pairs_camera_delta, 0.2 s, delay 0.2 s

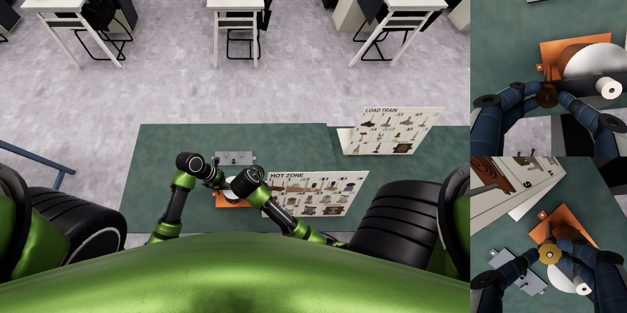R 72 126 795, -1 41 91, -58 74 -34, 21, tips 0 -20 144, 12 18 146, -12 19 146. L -84 127 795, -1 41 91, 98 21 -8, 21, tips 0 20 144, 12 -18 146, -12 -19 146. Base. Head 0 66. Camera 968, 0 -41 -91

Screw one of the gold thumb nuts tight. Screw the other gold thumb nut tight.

R: position x=+0 y=-1 z=+0 rotation rx=+0.2 ry=+2.3 rz=+4.4 grip=+4 thumb thumb_x=+0 thumb_y=-2 thumb_z=+0 index index_x=+0 index_y=+1 index_z=+0 middle middle_x=+0 middle_y=+2 middle_z=-1 | L: position x=-1 y=+0 z=-1 rotation rx=-0.3 ry=+2.3 rz=+3.9 grip=+4 thumb thumb_x=+0 thumb_y=+2 thumb_z=+0 index index_x=+0 index_y=-2 index_z=+0 middle middle_x=+0 middle_y=-2 middle_z=+0 | base forward=+0 left=+0 turn_left=+0.0
